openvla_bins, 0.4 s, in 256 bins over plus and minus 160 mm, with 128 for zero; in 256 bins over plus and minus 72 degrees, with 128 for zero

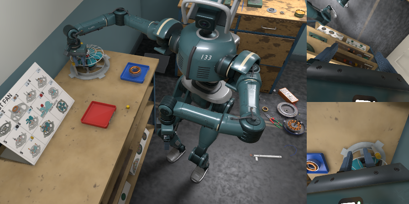R -423 -223 1430, 2 67 75, -100 -3 5, 32. L 59 150 1092, 2 66 75, -4 75 -66, 110. Base. Camera 1065, -2 -66 -75

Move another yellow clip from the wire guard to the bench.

88 103 148 129 145 148 73 128 128 128 128 128 128 255 128 128 128
